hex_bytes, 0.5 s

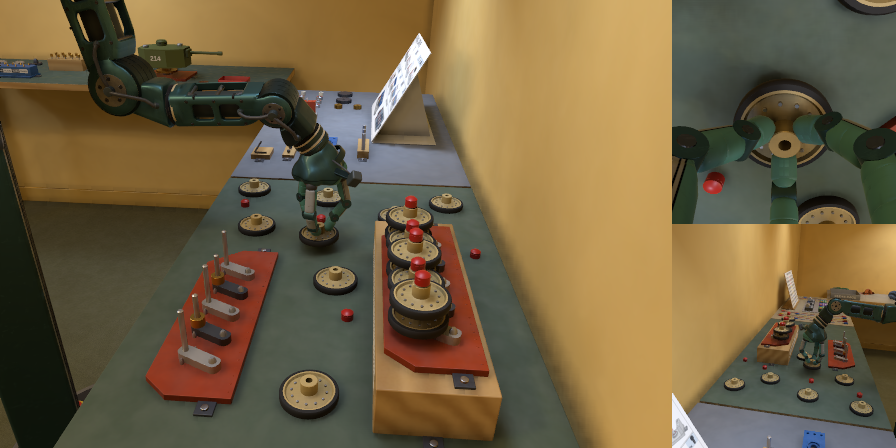R -23 452 877, 0 100 -1, -98 0 -21, 16, tips 0 -16 152, 14 8 153, -15 8 153. Base. Camera 500, 1 46 89, 100 -2 0

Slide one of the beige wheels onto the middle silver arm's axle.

B26B8F46B7FD7F68DDFE580082F7E37CB7DB7D882B7E97DC800800800
